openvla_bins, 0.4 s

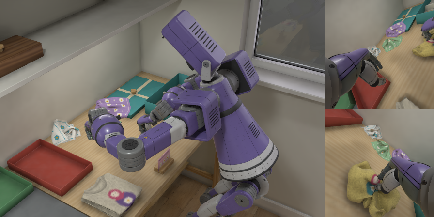R -95 136 2029, -3 82 57, -85 -32 43, 4, tips 14 30 124, 21 49 125, 3 49 127, -13 47 121. L -292 138 1767, 0 83 56, 47 49 -73, 30, tips 15 -24 124, 21 -69 126, 4 -69 125, -13 -69 122. Base. Camera 1281, 0 -83 -55

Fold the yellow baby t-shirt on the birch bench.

128 140 136 128 128 128 0 128 128 128 128 128 128 128 128 128 128 128 128 128 130 130 128 128 128 80 128 128 128 128 128 128 128 128 128 128 128 128 128 128 128
